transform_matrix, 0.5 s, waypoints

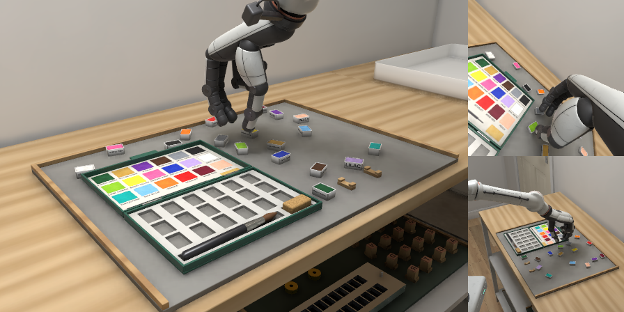R 574 313 73, 6 -2 -100, 82 57 4, 30, tips 21 41 177, 33 92 178, 9 92 178, -14 57 94, -30 56 85. Base. Camera -175 458 339, 90 -17 -41, -19 -98 -1
matrix: -0.567 0.822 0.058 0.574 0.822 0.569 -0.021 0.313 -0.050 0.036 -0.998 0.073; gripper: 0.030; thumb: 0.021 0.041 0.177; index: 0.033 0.092 0.178; middle: 0.009 0.092 0.178; ring: -0.014 0.057 0.094; little: -0.030 0.056 0.085
base: 0.000 0.000 0.000

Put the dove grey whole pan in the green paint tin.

matrix: -0.675 0.738 0.012 0.626 0.738 0.675 0.011 0.325 0.000 0.017 -1.000 0.055; ring: -0.014 0.057 0.093
